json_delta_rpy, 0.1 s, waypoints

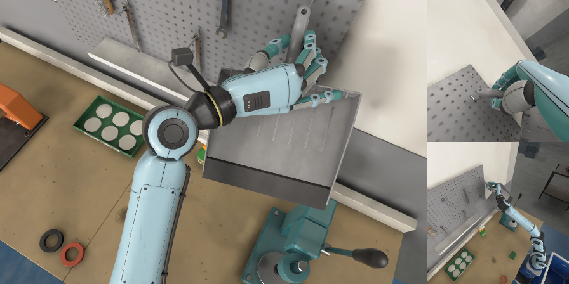R 1051 31 723, 98 5 -17, 10 -96 27, 16, tips 20 48 147, 27 83 152, 4 80 146, -15 67 139, -45 147 101. Camera 658 -20 1093, 39 19 -90, 47 -88 1

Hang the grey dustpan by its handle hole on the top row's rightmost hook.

{"arm": {"position": {"x": 5.5, "y": 0.8, "z": -9.8}, "rotation": {"roll": 0.1, "pitch": -3.9, "yaw": -0.5}, "grip": 0.02, "thumb": {"thumb_x": 2.0, "thumb_y": 25.6, "thumb_z": -10.8}, "index": {"index_x": -1.2, "index_y": -12.0, "index_z": -2.5}, "middle": {"middle_x": 0.7, "middle_y": -12.1, "middle_z": -5.0}, "ring": {"ring_x": 0.9, "ring_y": -8.9, "ring_z": -5.1}, "little": {"little_x": 3.1, "little_y": -2.5, "little_z": 3.1}}}
